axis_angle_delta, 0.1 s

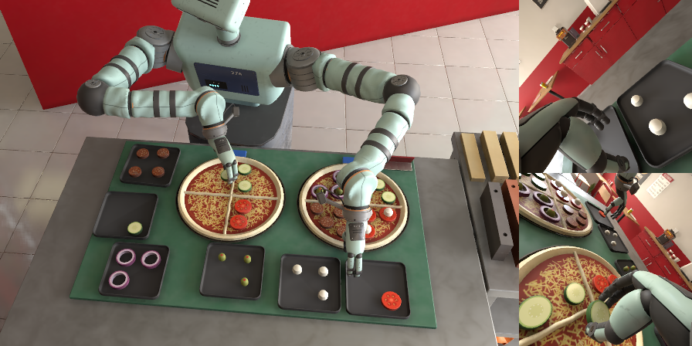R 435 81 74, 0 -1 -100, 80 60 0, 32, tips 13 16 104, 18 61 105, 3 62 106. L 639 435 78, 0 -1 -100, -95 -31 1, 51, tips 13 -8 104, 18 -71 105, 3 -71 105. Base. Camera 1321 387 1140, -64 -16 -75, -23 97 -1

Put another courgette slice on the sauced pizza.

right position: -2.3 3.8 -0.8; rotation: 0.02 0.01 1.00 8.0; gripper: 1.7; thumb: 0.0 0.4 0.0; index: 0.0 -0.2 0.0; middle: 0.0 -0.2 -0.1
left position: 2.2 4.5 -0.4; rotation: 0.06 -0.03 1.00 9.0; gripper: 5.1; thumb: 0.0 0.0 0.0; index: 0.0 0.1 0.0; middle: 0.0 0.1 0.0
base: 0.0 0.0 0.0
